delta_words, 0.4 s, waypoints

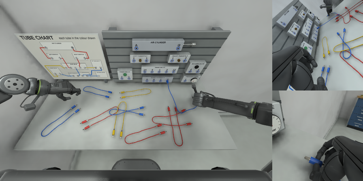R 420 596 411, -6 85 53, 99 0 11, 2, tips 14 29 89, 17 48 91, 6 37 57, -8 34 51, -17 33 45. L -306 419 291, 7 98 16, -87 14 -47, 14, tips 14 -21 91, 14 -58 91, 5 -36 63, -8 -34 56, -18 -33 50. Base. Head 0 52. Camera 614, 0 78 62, 100 0 0

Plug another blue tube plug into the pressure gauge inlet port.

R up 6 tipaway 0 close 1t502514494i501486492m500500498r500500497l500501499 L right 0 open 1t500501500i500500500m500500500r500500500l500500500 B500500500 E500499
